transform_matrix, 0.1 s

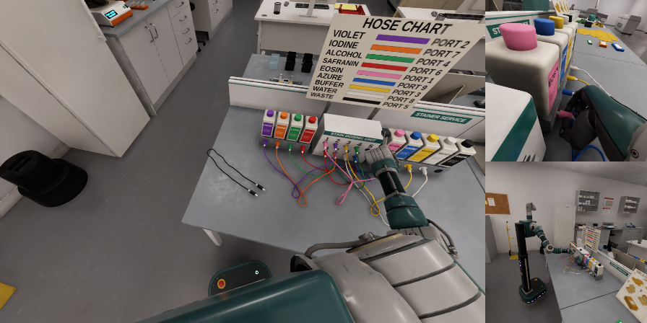R 368 -725 849, 39 -27 -88, -55 -83 0, 1, tips 16 35 106, 19 57 108, 6 46 63, -10 43 56, -22 42 51. Base. Head -15 56. Camera 119 -24 1515, 54 -14 -83, -26 -97 0
matrix: 0.733 -0.554 0.394 0.368 -0.485 -0.832 -0.268 -0.725 0.477 0.005 -0.879 0.849; gripper: 0.001; thumb: 0.016 0.035 0.106; index: 0.019 0.057 0.108; middle: 0.006 0.046 0.063; ring: -0.010 0.043 0.056; little: -0.022 0.042 0.051
base: 0.000 0.000 0.000
head: -0.262 0.978

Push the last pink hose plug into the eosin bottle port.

matrix: 0.707 -0.590 0.390 0.377 -0.516 -0.807 -0.286 -0.727 0.483 0.001 -0.876 0.853; gripper: 0.000; thumb: 0.022 0.062 0.087; index: 0.025 0.032 0.088; ring: -0.010 0.044 0.055; little: -0.021 0.042 0.051
base: 0.000 0.000 -0.001
